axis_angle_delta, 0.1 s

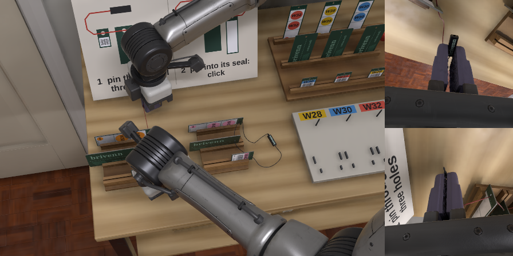R 346 -123 50, 2 6 -100, -35 94 5, 2. L 334 68 69, -12 -13 -99, -93 -34 15, 7. Base. Camera 360 378 884, -9 -45 -89, -98 17 2

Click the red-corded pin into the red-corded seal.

right position: 0.5 -0.3 1.5; rotation: 0.52 -0.19 -0.83 18.1; gripper: 0.0
left position: -2.6 -2.8 1.9; rotation: -0.50 0.57 0.65 11.5; gripper: 0.0
base: 0.0 0.0 0.0
